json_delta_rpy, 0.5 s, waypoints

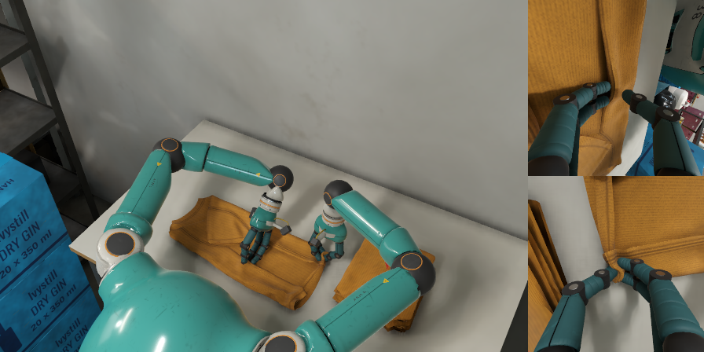R 513 -56 28, -9 9 -99, -1 100 9, 0, tips 0 -5 145, 12 10 147, -12 12 145. L 387 108 30, -66 0 -75, -75 0 66, 17, tips 0 17 145, 12 -16 147, -12 -17 146. Camera -362 -589 1327, 55 46 -70, 60 -80 -5

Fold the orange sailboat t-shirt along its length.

{"right": {"position": {"x": 0.0, "y": 0.0, "z": -0.1}, "rotation": {"roll": -0.1, "pitch": 0.0, "yaw": 0.0}, "thumb": {"thumb_x": 0.0, "thumb_y": 27.3, "thumb_z": -17.8}, "index": {"index_x": 0.0, "index_y": -25.6, "index_z": -13.7}, "middle": {"middle_x": 0.0, "middle_y": -20.4, "middle_z": -9.7}}, "left": {"position": {"x": 0.9, "y": 0.7, "z": -2.7}, "grip": 0.00, "thumb": {"thumb_x": 0.0, "thumb_y": -9.4, "thumb_z": 0.0}, "index": {"index_x": 0.0, "index_y": 10.2, "index_z": 0.1}, "middle": {"middle_x": 0.0, "middle_y": 8.7, "middle_z": 0.1}}}
